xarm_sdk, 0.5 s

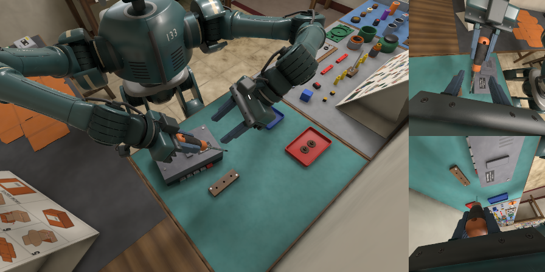R 457 -13 206, 0 68 -74, -100 -4 -4, 31. L 466 65 235, -12 -69 -72, -99 9 8, 55. Base. Camera 756 -77 676, -53 18 -83, 39 92 -5
right.set_servo_cartesian([456.8, -13.2, 206.2, -177.2, 42.4, -86.0])
right.set_gripper_position(243)
left.set_servo_cartesian([466.1, 65.0, 235.0, 173.6, -43.9, -90.7])
left.set_gripper_position(424)
base.move(0.0, 0.0, 0.0)

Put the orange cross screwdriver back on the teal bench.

right.set_servo_cartesian([456.6, -13.0, 207.0, -177.1, 42.4, -85.9])
right.set_gripper_position(4)
left.set_servo_cartesian([462.7, 47.3, 216.4, 173.6, -44.2, -90.7])
base.move(-0.2, 0.0, 0.0)
